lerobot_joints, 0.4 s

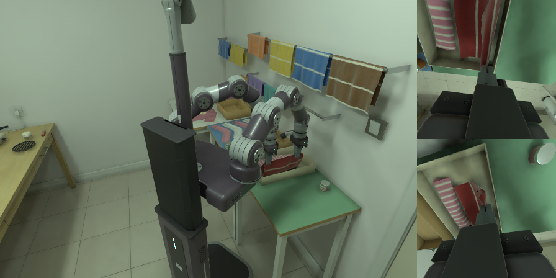R joints -1 54 14 72 0 40 34, 557 -185 136, 1 0 -100, -54 -84 -1, 2. L joints -39 47 16 85 0 31 7, 406 -94 133, 0 0 -100, -54 -84 0, 3. Torso joints 779. Base. Camera -571 -633 927, 61 61 -50, 68 -73 -6
{"right_j1.pos": -0.6, "right_j2.pos": 54.1, "right_j3.pos": 13.6, "right_j4.pos": 71.6, "right_j5.pos": -0.1, "right_j6.pos": 39.8, "right_j7.pos": 33.6, "right_grip.pos": 3, "left_j1.pos": -39.4, "left_j2.pos": 47.0, "left_j3.pos": 16.4, "left_j4.pos": 85.4, "left_j5.pos": -0.1, "left_j6.pos": 31.0, "left_j7.pos": 6.7, "left_grip.pos": 3, "t1.pos": 779.3, "forward.pos": 0.0, "left.pos": 0.0, "turn_left.pos": 0.0}

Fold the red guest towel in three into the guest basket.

{"right_j1.pos": 0.1, "right_j2.pos": 54.3, "right_j3.pos": 14.0, "right_j4.pos": 71.8, "right_j5.pos": 0.0, "right_j6.pos": 39.2, "right_j7.pos": 32.8, "right_grip.pos": 4, "left_j1.pos": -40.1, "left_j2.pos": 48.1, "left_j3.pos": 16.2, "left_j4.pos": 84.3, "left_j5.pos": 0.2, "left_j6.pos": 31.7, "left_j7.pos": 7.6, "left_grip.pos": 4, "t1.pos": 779.3, "forward.pos": 0.2, "left.pos": 0.1, "turn_left.pos": 0.0}
